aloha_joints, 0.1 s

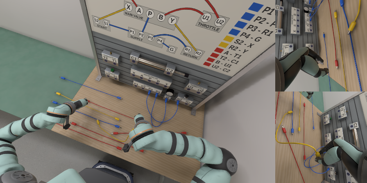R joints 97 51 -57 129 113 -126 96, 434 -76 215, 10 -35 -93, 82 56 -13, 1, tips 12 31 104, 13 52 106, 6 38 53. L joints 25 63 -10 138 64 -96 30, 473 292 102, 37 44 -82, -77 64 0, 13, tips 13 -22 104, 13 -59 106, 5 -37 62. Torso joints 183. Base. Camera 256 -41 809, 50 7 -86, 31 -94 11
[0.430, 1.099, -0.178, 2.408, 1.111, -1.674, 0.529, 0.16, 0.013, -0.022, 0.104, 0.013, -0.059, 0.106, 0.005, -0.037, 0.062, 1.695, 0.887, -0.989, 2.250, 1.977, -2.193, 1.682, 0.01, 0.012, 0.031, 0.104, 0.013, 0.052, 0.106, 0.006, 0.038, 0.053, 0.183, 0.000, 0.000, 0.000]

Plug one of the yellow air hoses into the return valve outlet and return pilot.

[0.434, 1.101, -0.177, 2.409, 1.116, -1.678, 0.532, 0.17, 0.013, -0.022, 0.104, 0.013, -0.058, 0.105, 0.005, -0.037, 0.063, 1.675, 0.935, -1.145, 2.339, 1.893, -2.263, 1.889, 0.00, 0.014, 0.044, 0.100, 0.015, 0.038, 0.101, 0.006, 0.038, 0.053, 0.182, 0.000, 0.000, 0.000]
